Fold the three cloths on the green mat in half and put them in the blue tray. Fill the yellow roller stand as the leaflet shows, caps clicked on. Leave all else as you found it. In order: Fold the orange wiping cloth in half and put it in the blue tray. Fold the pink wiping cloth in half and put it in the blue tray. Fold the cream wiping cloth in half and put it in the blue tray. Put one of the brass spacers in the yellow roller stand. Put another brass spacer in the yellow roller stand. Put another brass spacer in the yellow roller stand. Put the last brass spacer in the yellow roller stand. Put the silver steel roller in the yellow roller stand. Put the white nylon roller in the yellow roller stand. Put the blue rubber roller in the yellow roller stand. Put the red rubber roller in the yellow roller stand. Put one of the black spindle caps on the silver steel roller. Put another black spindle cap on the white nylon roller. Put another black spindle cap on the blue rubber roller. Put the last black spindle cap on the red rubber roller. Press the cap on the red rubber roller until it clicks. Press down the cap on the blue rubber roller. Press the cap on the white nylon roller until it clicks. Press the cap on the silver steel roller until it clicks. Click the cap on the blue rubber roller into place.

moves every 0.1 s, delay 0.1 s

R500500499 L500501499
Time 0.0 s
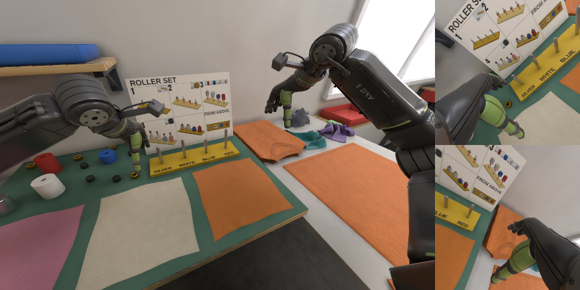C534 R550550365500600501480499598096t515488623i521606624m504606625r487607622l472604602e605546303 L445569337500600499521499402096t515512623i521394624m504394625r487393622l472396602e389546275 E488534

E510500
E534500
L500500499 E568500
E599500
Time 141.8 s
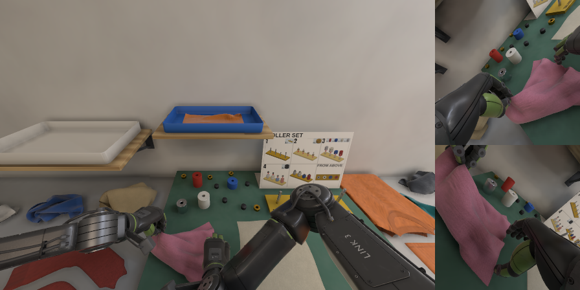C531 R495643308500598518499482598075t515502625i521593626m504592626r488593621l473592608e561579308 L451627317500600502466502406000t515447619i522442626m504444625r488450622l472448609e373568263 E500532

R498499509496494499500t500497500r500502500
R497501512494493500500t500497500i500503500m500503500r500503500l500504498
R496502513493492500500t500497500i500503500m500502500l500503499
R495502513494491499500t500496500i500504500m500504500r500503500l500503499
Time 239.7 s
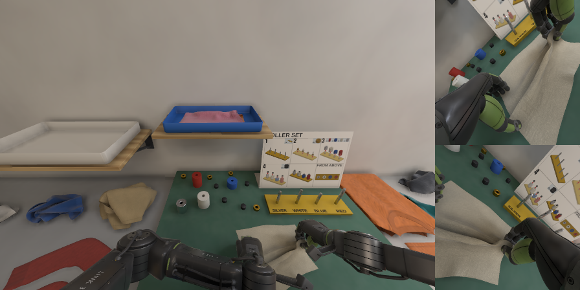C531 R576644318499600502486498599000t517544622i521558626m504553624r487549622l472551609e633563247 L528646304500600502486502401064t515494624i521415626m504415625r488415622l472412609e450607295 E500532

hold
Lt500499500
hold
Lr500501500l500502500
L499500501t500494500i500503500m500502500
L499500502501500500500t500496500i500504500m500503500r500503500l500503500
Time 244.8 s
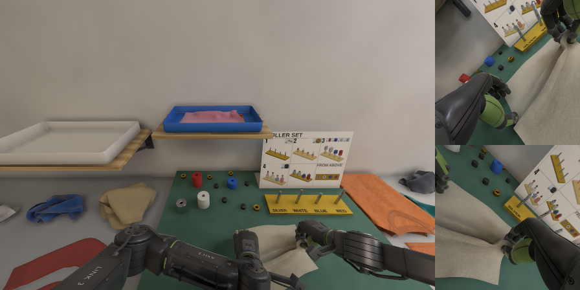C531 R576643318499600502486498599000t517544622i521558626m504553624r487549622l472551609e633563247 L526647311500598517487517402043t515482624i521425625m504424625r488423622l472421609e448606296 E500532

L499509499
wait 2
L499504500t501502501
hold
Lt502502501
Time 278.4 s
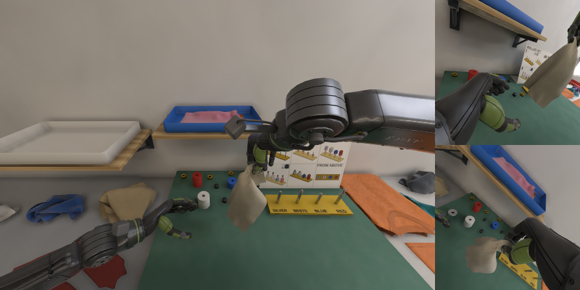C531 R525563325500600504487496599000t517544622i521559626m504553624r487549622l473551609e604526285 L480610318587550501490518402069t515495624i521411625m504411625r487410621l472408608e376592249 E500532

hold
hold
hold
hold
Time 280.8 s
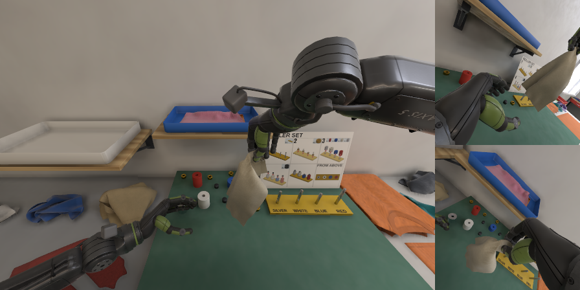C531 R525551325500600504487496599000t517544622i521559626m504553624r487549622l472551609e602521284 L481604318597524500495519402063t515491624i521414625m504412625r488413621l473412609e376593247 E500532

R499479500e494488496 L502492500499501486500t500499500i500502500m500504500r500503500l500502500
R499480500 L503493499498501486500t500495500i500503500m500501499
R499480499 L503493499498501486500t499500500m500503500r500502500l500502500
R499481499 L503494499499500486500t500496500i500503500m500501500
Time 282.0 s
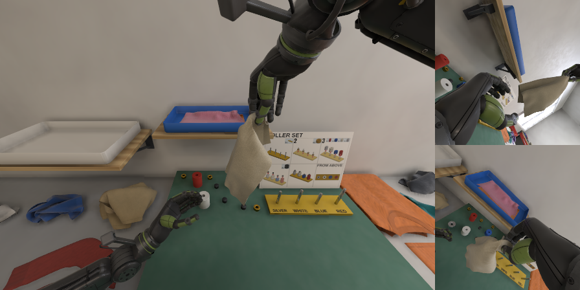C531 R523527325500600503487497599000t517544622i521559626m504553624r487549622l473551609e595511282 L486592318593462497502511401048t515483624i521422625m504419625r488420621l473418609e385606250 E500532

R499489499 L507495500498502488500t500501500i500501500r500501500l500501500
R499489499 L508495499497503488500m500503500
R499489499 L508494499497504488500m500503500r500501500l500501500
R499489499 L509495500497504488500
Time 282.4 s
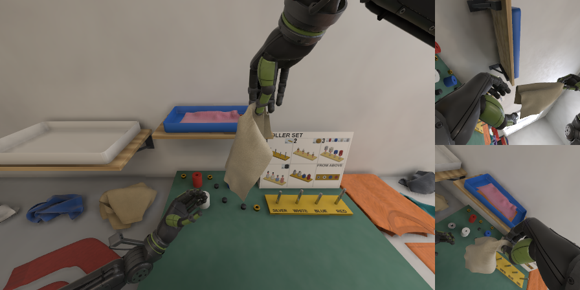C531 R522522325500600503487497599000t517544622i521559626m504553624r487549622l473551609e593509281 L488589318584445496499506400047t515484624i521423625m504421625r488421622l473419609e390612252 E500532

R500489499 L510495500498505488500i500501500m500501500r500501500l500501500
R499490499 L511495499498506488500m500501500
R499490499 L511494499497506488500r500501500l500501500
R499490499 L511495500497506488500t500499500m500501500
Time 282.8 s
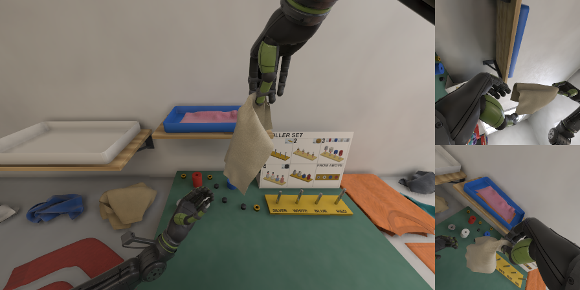C531 R522517325500600503487497599000t517544622i521559626m504553624r487549622l473551609e590507281 L492586318572431492492503400046t515484624i521423625m504423625r488422622l473420609e397617256 E500532

R499491499 L512495500497507488500r499501500l500501500
R499492499 L513495499497508488500t500495500i500503500m500501500
R499492499 L514494499497508489500t500500501i500501500r500501500l500501500
R499492499 L514495500497508489500t500499500r500501500
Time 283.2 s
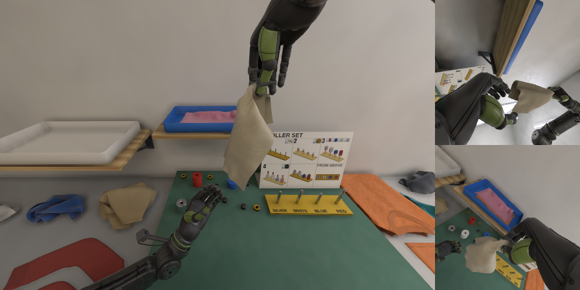C531 R521513325500600503487497599000t517544622i521559626m504553624r487549622l473551609e588505280 L497583318557418488481501402042t515481624i521425625m504423625r487423622l473421609e405620261 E500532

R499492499 L514495500497508488500m500501500r500501500l500501500
R499493499 L515495499497509488500r500501500
R499494499 L515496499497509489500t500499500i500501500r500501500l500501500
R499494499 L516495499498509489500m500501500r500501500
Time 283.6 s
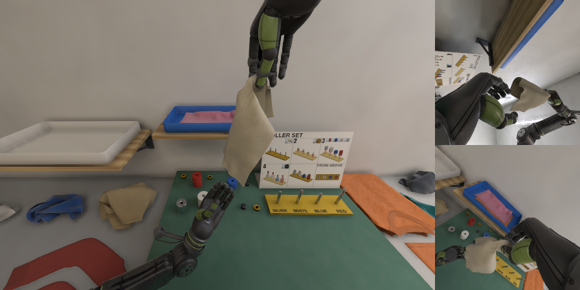C531 R521510325500600503487497599000t517544622i521559626m504553624r487549622l473551609e586504280 L503580318539409486468501405042t515481624i521425625m504424625r487424622l473422609e414623266 E500532

R500495498e498495496 L516495499498509489500r500501500l500501500
R500496498 L516496499497509489500
R499496499 L516496499497509489500
L513497499498508491500
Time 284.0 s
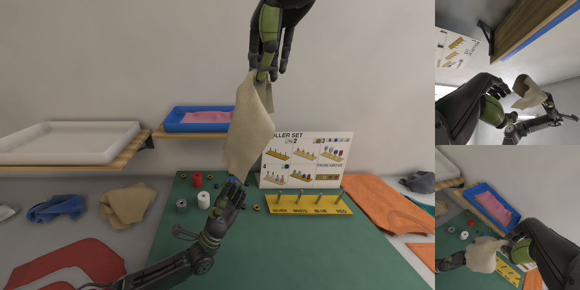C531 R520508325500600503487497599000t517544622i521559626m504553624r487549622l473551609e585502279 L509578318520403486456504410040t515481624i521425625m504425625r487425622l472423609e425625270 E500532

R499499499 L508498499499505494500
L504499499499503497500
L501500499
hold
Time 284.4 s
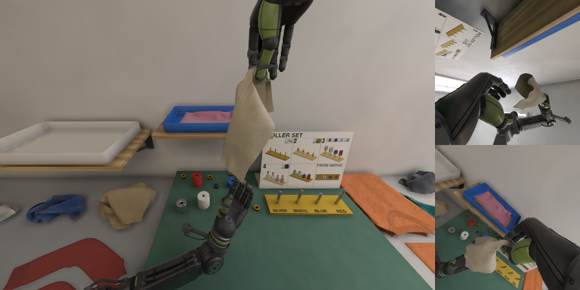C531 R520507325500600503487497599000t517544622i521559626m504553624r487549622l473551609e585502279 L512577318514402486451505413040t515481624i521425625m504425625r487425622l472423609e429625271 E500532

hold
hold
hold
hold
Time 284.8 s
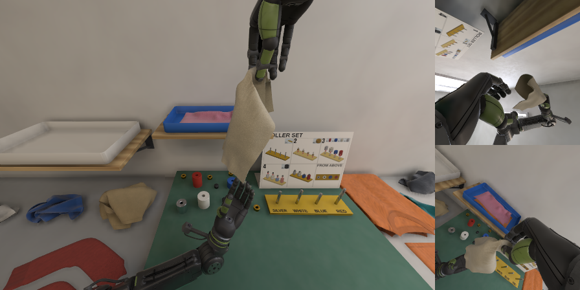C531 R520507325500600503487497599000t517544622i521559626m504553624r487549622l473551609e585502279 L512577318514402486451505413040t515481624i521425625m504425625r487425622l472423609e428625271 E500532

hold
hold
hold
hold
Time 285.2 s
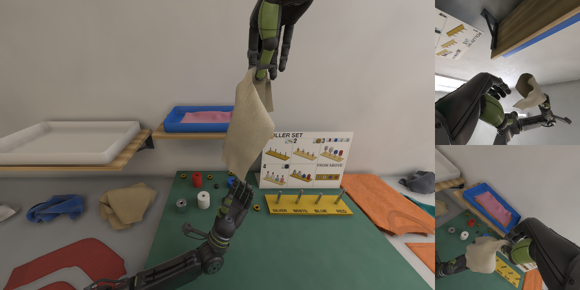C531 R520507325500600503487497599000t517544622i521559626m504553624r487549622l473551609e585502279 L512577318514402486451505413040t515481624i521425625m504425625r487425622l472423609e428625271 E500532

hold
hold
hold
hold
hold
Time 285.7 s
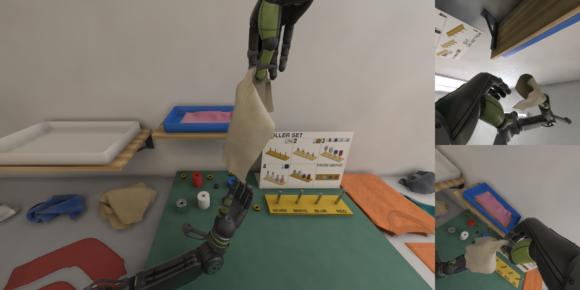C531 R520507325500600503487497599000t517544622i521559626m504553624r487549622l473551609e585502279 L512577318514402486451505413040t515481624i521425625m504425625r487425622l472423609e428625271 E500532

hold
hold
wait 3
L500497499i500501500r500501500l500501500
L501493499t500495500i500503500m500501500r500502500l500502500
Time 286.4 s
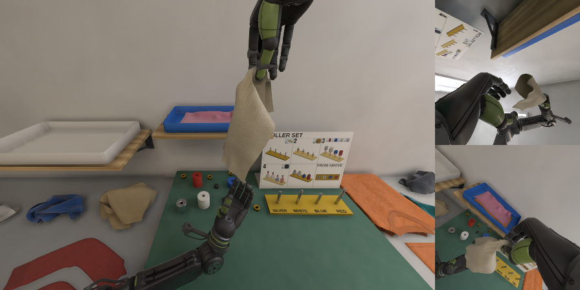C531 R520507325500600503487497599000t517544622i521559626m504553624r487549622l473551609e585502279 L512576318514402487451505413040t515481624i521426625m504425625r487425622l472423609e428625271 E500532

L501490498t500499500i500501500m499500500r500502500
L501488497t500493499i500504500m500503500r500503500l500503500
L501488498t500499500i500501500m500503500l500502500
L501488498t500494499i500504499m500502499r500502500l500502500
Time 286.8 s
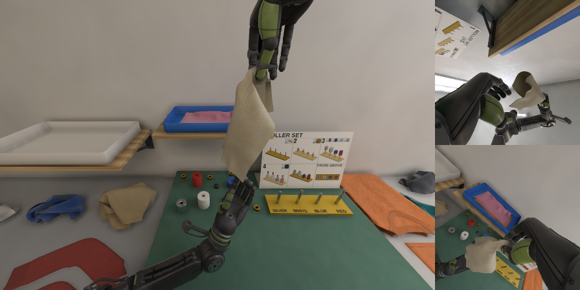C531 R520507325500600503487497599000t517544622i521559626m504553624r487549622l473551609e585502279 L512571318514402486451505413032t515476624i521429625m504428625r487428622l472426609e429625272 E500532

L501488498t500501500i500501500m500502500
L501487498t500496500i500503500m500501500r500502500l500502500
L501487498t500501501i500500501m500502501
L502488498t500496500i500502500m500501500r500502500l500502500
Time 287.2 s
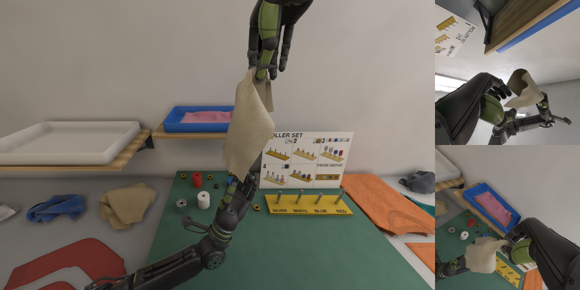C531 R520507325500600503487497599000t517544622i521559626m504553624r487549622l473551609e585502279 L513565318514402486451505413028t515474624i521431625m504429625r487430622l472428609e430625272 E500532

L501491498t500501500i500501500m500502500
L501494498
L500497499
Li500499500
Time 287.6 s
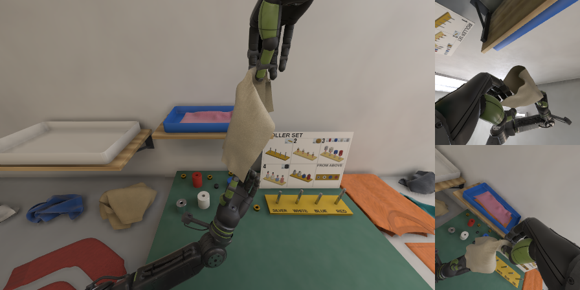C531 R520507325500600503487497599000t517544622i521559626m504553624r487549622l473551609e585502279 L513562317514402486451505413027t515474624i521432625m504431625r487431622l472429609e430625273 E500532

hold
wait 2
Lt500496500i500505500m500505500r500505500l500505500
hold
Lt500496500i500506500m500505500r500505500l500505500
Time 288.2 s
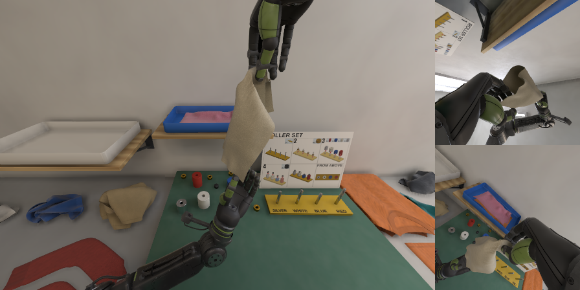C531 R520507325500600503487497599000t517544622i521559626m504553624r487549622l473551609e585502279 L513562317514402486451505413021t515472624i521435626m504435625r487435622l472433609e430625273 E500532

Lt500496500i500506500m500505500r500505500l500505500
Li500506500m500505500r500505500l500505500
Lt500497500i500506500m500505500r500505500l500505500
Lt500496500i500506500m500505500r500505500l500505500
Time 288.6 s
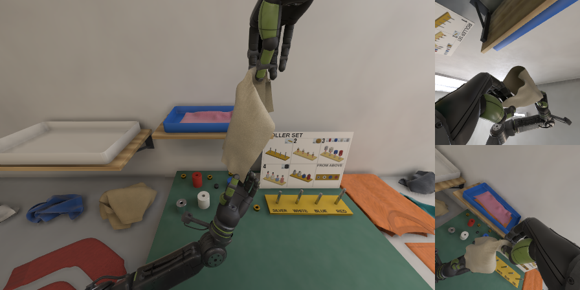C531 R520507325500600503487497599000t517544622i521559626m504553624r487549622l473551609e585502279 L513562317514402486451505413011t515468624i521442626m504441625r487441622l472439609e430625273 E500532

Lt500496500i500506500m500505500r500505500l500505500
Lt500496500i500506499m500505500r500505500l500505500
Lt500496500i500507499m500505500r500505500l501505500
Lt500496500m500505500r500505500l501505500
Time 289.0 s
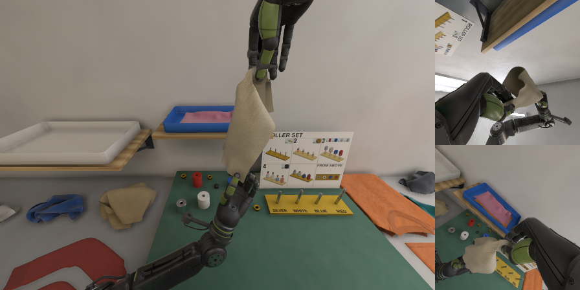C531 R520507325500600503487497599000t517544622i521559626m504553624r487549622l473551609e585502279 L513562317514402486451505413000t515463624i521449626m504447625r487447622l472445609e430625273 E500532

Lt500495500i500504499m500505500r500505500l500505500
Lt500494500m500505500r500504500l500504500
Lt500492500
Lt500488497i499506498m500503499
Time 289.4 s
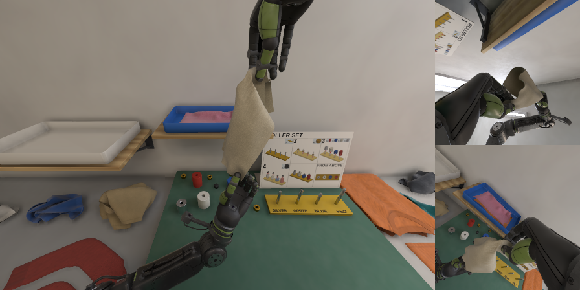C531 R520507325500600503487497599000t517544622i521559626m504553624r487549622l473551609e585502279 L513562317514402486451505413000t515462626i522449626m504452626r487452622l472451609e430625273 E500532

Lt503471487i498516493m501508495
Lt506457475i497525487m502512492
Lt507454471i497528485m502513492
hold
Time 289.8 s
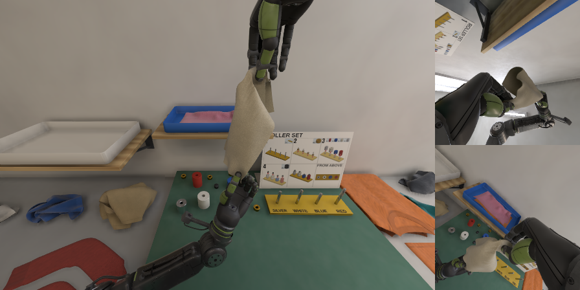C531 R520507325500600503487497599000t517544622i521559626m504553624r487549622l473551609e585502279 L513562317514402486451505413000t514459625i521448626m503454625r487453622l472451609e430625273 E500532

hold
hold
hold
hold
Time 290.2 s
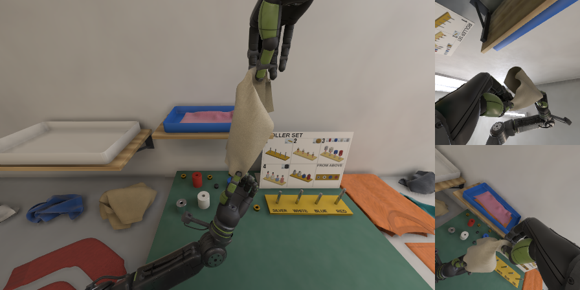C531 R520507325500600503487497599000t517544622i521559626m504553624r487549622l473551609e585502279 L513562317514402486451505413000t514457624i522450626m503454625r487453622l472451609e430625273 E500532

hold
hold
hold
hold
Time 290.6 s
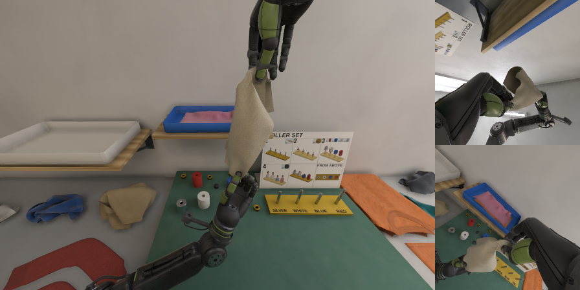C531 R520507325500600503487497599000t517544622i521559626m504553624r487549622l473551609e585502279 L513562317514402486451505413000t514457624i522450626m503454625r487453622l472451609e430625273 E500532

hold
hold
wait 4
R502500499 L498500499501495502500
R504501499 L496500499502490504500
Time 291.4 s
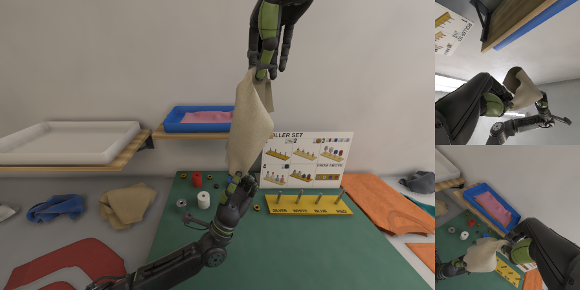C531 R521507325500600503487497599000t517544622i521559626m504553624r487549622l473551609e585502279 L513562317516402486454505412000t514457624i522450626m503454625r487453622l472451609e430625272 E500532

R506501498 L494500499503487505500
R508501498 L492498499504485506500
R508502498 L492498499504484508500
R507503498 L492498500504484508500
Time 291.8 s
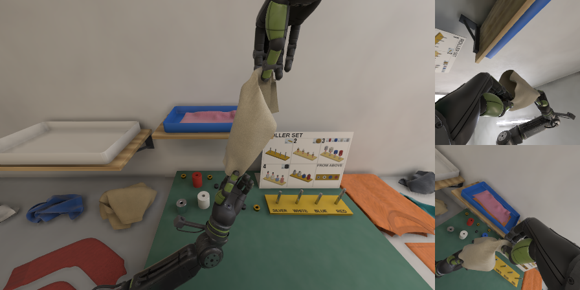C531 R524508325500600503487496599000t517544622i521559626m504553624r487549622l472551609e588503278 L511561317528405486473507404000t514456624i522450626m503454625r487453622l472451609e430628268 E500532

R507503498 L492497500504485508500
R507503499 L492497500504485508500
R507503499 L492496499504486509500
R507504499 L492496499503487509500t507460474
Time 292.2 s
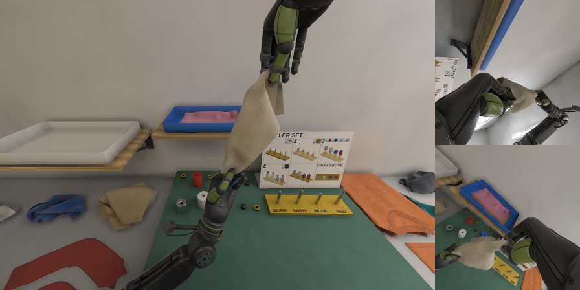C531 R527509325500600503487497599000t517544622i521559626m504553624r487549622l473551609e591504278 L508560318544411488494511401000t514454623i522449626m503453625r487453622l472451609e428630263 E500532

R506504498 L491496499503488509500t507461474
R506504498 L491496499503489509500
R505504498 L491495499503491510500
R505505499 L492494500503492510500
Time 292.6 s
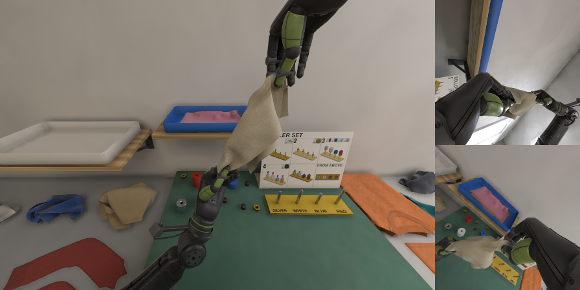C531 R530511325500600503487497599000t517544622i521559626m504553624r487549622l473551609e593506277 L505558318558419492509516402000t514453623i523449626m503454625r487453622l472451609e426631258 E500532

R505505499 L492494500502492510500
R505505499 L491495499502493511500
R504505498 L491494499502495511500
R503505498 L491494500501496511500
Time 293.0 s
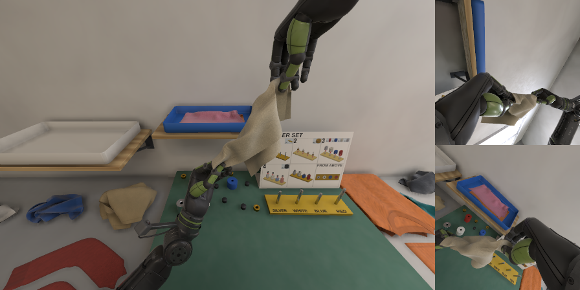C531 R532513325500600504487496599000t517544622i521559626m504553624r487549622l473551609e596508277 L502556318571430496515522404000t514453623i523448626m503454625r487453622l473451609e424632254 E500532

R503506499 L491493500500497511500
R503506499 L491493500500498511500
R503507499 L492492500500499512500
R503508498500500501500 L491492500500499513500
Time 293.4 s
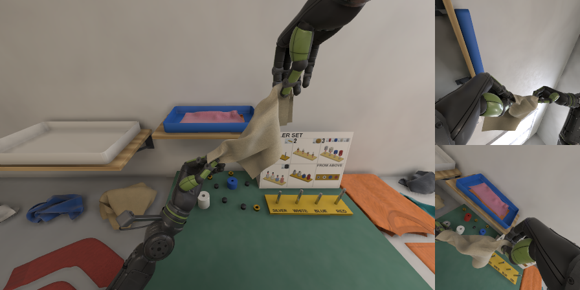C531 R534515324500600504487496599000t517544622i521559626m504553624r487549622l473551609e598509277 L499553319583444498514525404000t514452622i523448626m503454625r487453622l473451609e426633251 E500532

R503508498 L491491500500499513500
R503509498500500502500 L492490500499499513500
R503510499 L491489500499498513500t507464476
R503511499500500502500 L491489500499498514500
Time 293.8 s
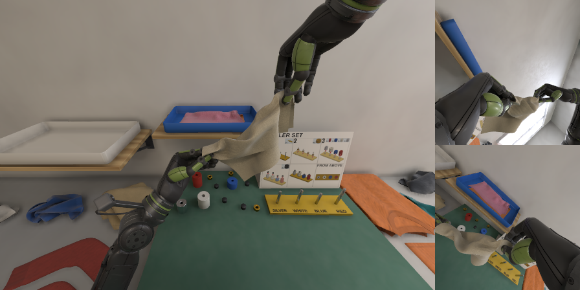C531 R535519324497600504487496599000t517544622i521559626m504553624r487549622l473551609e601512277 L495549319592461500511527404000t514452622i523448626m503453625r487453622l472451609e428633254 E500532

R503511499500500503500 L491489500500499514500
R503512498500500503500 L492488500499500514500
R503513498500500503500 L492487500499500515500
R502513498500500503500 L492486500499499516500
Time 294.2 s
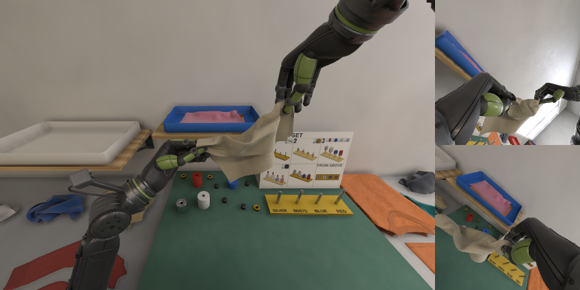C531 R536524324493600504487495599000t517544622i521559626m504553624r487549622l473551609e606516276 L492544320598483502506527404000t514451622i523447626m503453625r487453622l472451609e420626266 E500532

R502514499500500503500 L491486500498499516500
R502515499500500503500 L492486500498500516500
R502515499500500503500e510508495 L492485500498501516500
R502515498500500503500 L492485500498501516500
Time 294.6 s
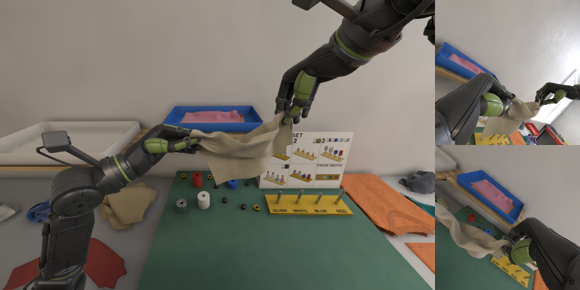C531 R537530324488599504487495599000t517544622i521559626m504553624r487549622l473551609e610520275 L488539320600507502500526403000t514451622i523447626m503453625r487453622l473451609e408610279 E500532

R502515498500500504500 L492485500497500517500
R501515498500500504500 L493485499497500517500
R501512499500500503500 L494488499498501513500
R501509499 L496492500498501509500
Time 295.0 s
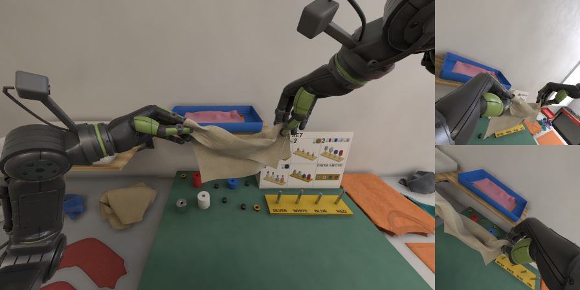C531 R537536324483598504488494599000t517544622i521559626m504553625r487549622l473551609e613525274 L485534321595530501494521402000t514451622i523447626m503453625r487453622l473451609e401592288 E500532

L498496499499501505500
hold
hold
hold
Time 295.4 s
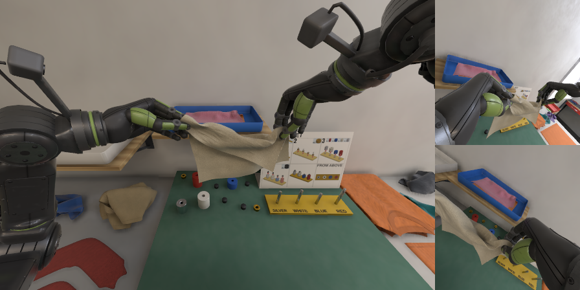C531 R537537324483598504488494599000t517544622i521559626m504553625r487549622l473551609e614525274 L484533321594534500493520402000t514451622i523447626m503453625r487453622l473451609e400588290 E500532

L500500499
hold
hold
hold
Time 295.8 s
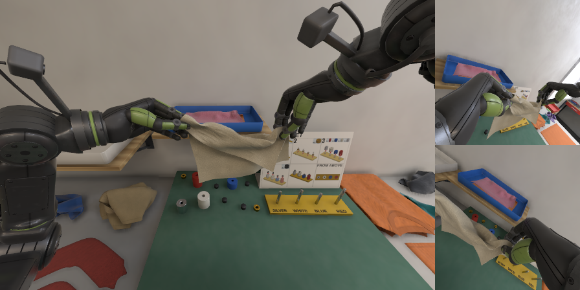C531 R537537324483598504488494599000t517544622i521559626m504553625r487549622l473551609e614525274 L484532321594534500493520402000t514451622i523447626m503453625r487453622l473451609e400588290 E500532

hold
hold
hold
R498505498500500503500 L501500499500499504500
